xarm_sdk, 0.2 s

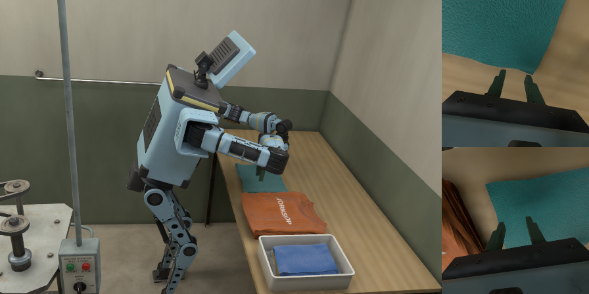R 406 -93 875, -1 0 -100, -1 100 0, 44. L 560 62 874, 1 -1 -100, 3 100 0, 40. Base. Camera -275 -1764 1981, 23 85 -47, 97 -21 11
right.set_servo_cartesian([406.4, -92.6, 875.3, -179.8, -0.4, -179.3])
right.set_gripper_position(339)
left.set_servo_cartesian([559.8, 62.2, 874.2, -179.7, 0.6, 178.4])
left.set_gripper_position(311)
base.move(0.0, 0.0, 0.0)

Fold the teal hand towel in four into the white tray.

right.set_servo_cartesian([389.9, -76.8, 875.2, -180.3, -0.5, -179.3])
right.set_gripper_position(377)
left.set_servo_cartesian([554.2, 43.4, 874.2, -179.6, 0.6, 178.5])
left.set_gripper_position(357)
base.move(0.2, 0.1, 0.0)
